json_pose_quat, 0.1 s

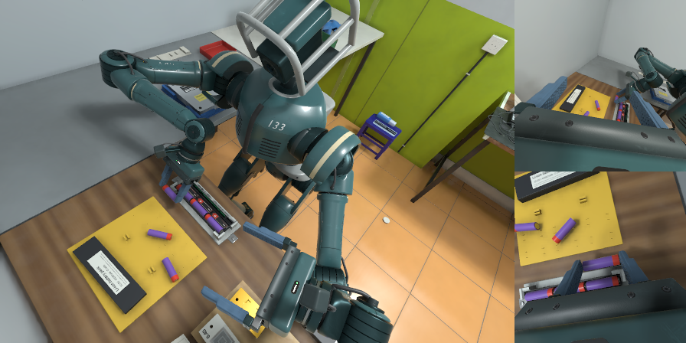R 384 -62 60, 52 0 -85, 2 -100 0, 64. L 453 252 305, 28 -95 -16, -96 -29 2, 110. Base. Camera 567 331 715, -52 -34 -78, -70 70 16
{"right": {"position": [0.384, -0.062, 0.060], "rotation": [0.000, 0.962, 0.008, 0.272], "gripper": 0.064}, "left": {"position": [0.453, 0.252, 0.305], "rotation": [0.392, 0.615, -0.450, 0.516], "gripper": 0.110}, "base": [0.000, 0.000, 0.000]}

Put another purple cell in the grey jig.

{"right": {"position": [0.339, -0.058, 0.059], "rotation": [0.002, 0.966, 0.009, 0.259], "gripper": 0.053}, "left": {"position": [0.453, 0.252, 0.306]}}
